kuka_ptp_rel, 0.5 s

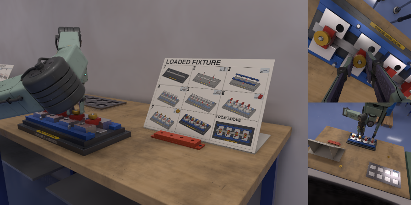R joints 80 99 -58 133 -60 106 -159, 516 -62 961, 0 0 -100, -62 79 0, 28. Torso joints 597. Base. Camera 82 -832 1164, 72 66 -22, 67 -74 -2

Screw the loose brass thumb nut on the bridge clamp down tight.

PTP_REL {A1 4.17, A2 6.82, A3 -2.54, A4 -0.02, A5 2.59, A6 -6.89, A7 29.71}
GRIP(0.1)
SET_torso({t1 -1.2})
